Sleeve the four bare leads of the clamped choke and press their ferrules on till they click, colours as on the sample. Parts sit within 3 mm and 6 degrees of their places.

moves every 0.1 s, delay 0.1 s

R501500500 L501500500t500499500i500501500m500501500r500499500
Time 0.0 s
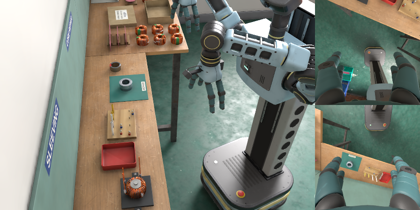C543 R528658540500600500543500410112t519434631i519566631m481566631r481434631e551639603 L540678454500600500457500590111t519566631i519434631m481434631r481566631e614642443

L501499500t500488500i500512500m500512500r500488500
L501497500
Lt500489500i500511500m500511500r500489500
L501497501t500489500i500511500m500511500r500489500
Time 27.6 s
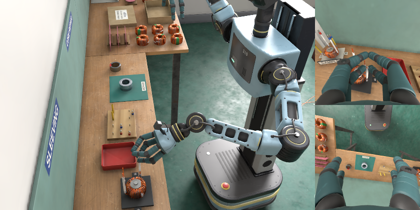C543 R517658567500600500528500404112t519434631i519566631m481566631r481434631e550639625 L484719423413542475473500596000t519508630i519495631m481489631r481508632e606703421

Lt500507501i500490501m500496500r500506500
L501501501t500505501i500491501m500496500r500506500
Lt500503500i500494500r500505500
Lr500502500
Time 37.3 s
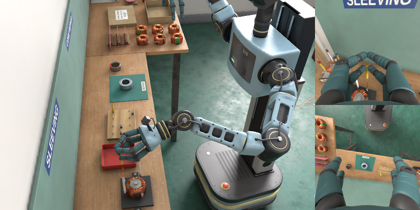C543 R517658567500600500528500404112t519434631i519566631m481566631r481434631e550639625 L471704417410526466465500594000t519506630i519493630m481490632r481508631e594708426

hold
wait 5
L501507501
L500515501499499500500
L500519501
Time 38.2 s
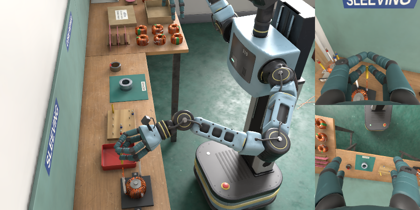C543 R517658567500600500528500404112t519434631i519566631m481566631r481434631e550639625 L471705417410526466465500594000t519506630i519493630m481490632r481508631e594709426

L500519501
L501519501500500500500
L501521501e503504500
L501529501
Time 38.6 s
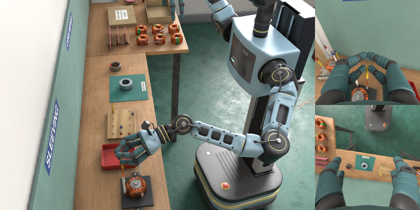C543 R517658567500600500528500404112t519434631i519566631m481566631r481434631e550639625 L470711417410526465464501593000t519506630i519493630m481490632r481508631e595712426

L501537501
L501541501
L501538501
L501527501t500501500i500501499m500504498r500497498
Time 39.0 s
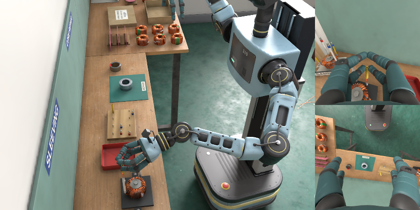C543 R517658567500600500528500404112t519434631i519566631m481566631r481434631e550639625 L470722417410526465464500593000t519506630i519493630m481489632r481508631e596715427

L501515501t500506500i500496500m500499498r500502499
Lt500508501i500493501m500496500r500506500
Lt500507501i500493501m500496500r500506500
Lm500496500
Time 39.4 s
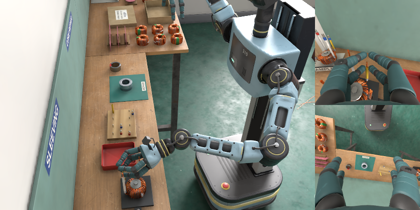C543 R517658567500600500528500404112t519434631i519566631m481566631r481434631e550639625 L471727417410526465464500593007t519512631i519489631m481487631r481512631e596717428

Lt500502500m500498500
hold
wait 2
L504486501
L506471503
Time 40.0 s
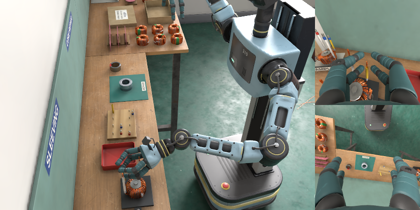C543 R517658567500600500528500404112t519434631i519566631m481566631r481434631e550639625 L471727417410526465464500593013t519515631i519485631m481485631r481515631e596717428

L509452507
L510441514e500478493
L506445530500502499500
L499458547500504498500
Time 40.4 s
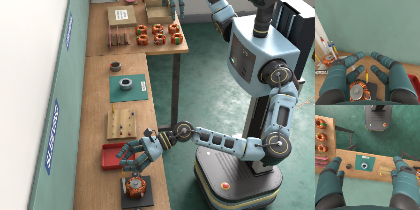C543 R517658567500600500528500404112t519434631i519566631m481566631r481434631e550639625 L473714420410526465464500593013t519515631i519485631m481485631r481515631e597711426

L492481561500508497500
L486499568501510496500e474504512
L483511572501511496500e472507515
L482516573501511496500e470509518
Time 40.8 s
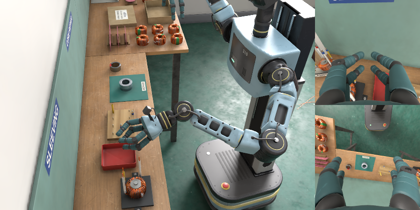C543 R517658567500600500528500404112t519434631i519566631m481566631r481434631e550639625 L470708440408530473472501596013t519515631i519485631m481485631r481515631e589711429

L482518574500511496500e468509521
L482519574501511496500
L481520574501511496500
L481519574501510497500
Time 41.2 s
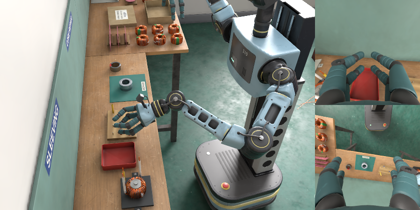C543 R517658567500600500528500404112t519434631i519566631m481566631r481434631e550639625 L464714460407533483482501598013t519515631i519485631m481485631r481515631e580715436

L482520574501510497500e467509532
L482519574501510497500e468506534
L482519574501510496500e469504536
L482519573500511496500e469503539
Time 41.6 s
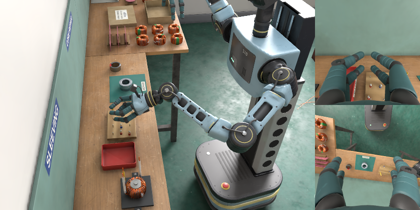C543 R517658567500600500528500404112t519434631i519566631m481566631r481434631e550639625 L458721485407537494494501600013t519515631i519485631m481485631r481515631e570717446

L482519573500510496500e471503542
L483519570500510497500e474502542
L487520556501508497500
L491520539
